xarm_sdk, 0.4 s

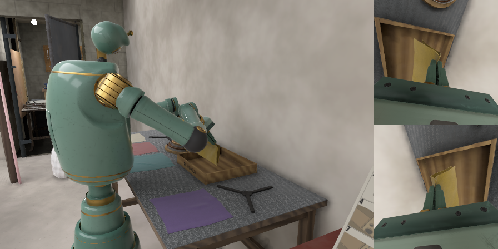R 531 -84 180, 64 0 -77, -77 0 -64, 2. L 532 111 182, 64 0 -77, 77 0 64, 2. Base. Camera -108 -1131 540, 42 88 -22, 90 -43 -1
right.set_servo_cartesian([530.6, -83.9, 180.3, -140.2, 0.1, -90.0])
right.set_gripper_position(17)
left.set_servo_cartesian([532.0, 111.3, 182.4, 140.5, 0.0, 90.0])
left.set_gripper_position(18)
base.move(0.0, 0.0, 0.0)

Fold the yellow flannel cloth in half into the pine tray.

right.set_servo_cartesian([540.0, -84.7, 180.1, -140.2, 0.1, -90.0])
right.set_gripper_position(0)
left.set_servo_cartesian([541.3, 112.0, 182.0, 139.8, 0.0, 90.0])
left.set_gripper_position(0)
base.move(0.0, 0.1, 0.0)
